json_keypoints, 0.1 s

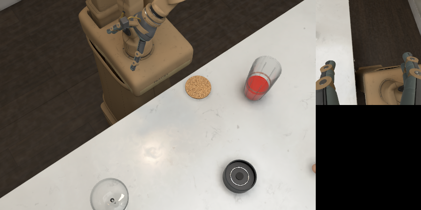R 199 -124 347, -20 -64 -74, -98 10 18, 106, tips 0 -63 122, 10 62 123, -10 62 123. Camera 689 -340 1114, -34 23 -91, 58 81 -2
{"arm": {"points": [223.1, -46.4, 435.0, 260.4, -130.0, 335.1, 137.2, -117.4, 358.0], "thumb": [0.0, -63.5, 122.3], "index": [9.7, 62.4, 123.3], "middle": [-9.7, 62.4, 123.3]}}

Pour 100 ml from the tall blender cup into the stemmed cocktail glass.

{"arm": {"points": [222.1, -39.3, 432.4, 275.6, -108.7, 329.1, 151.0, -115.0, 345.4], "thumb": [0.0, -63.4, 122.3], "index": [9.7, 62.3, 123.3], "middle": [-9.7, 62.3, 123.3]}}
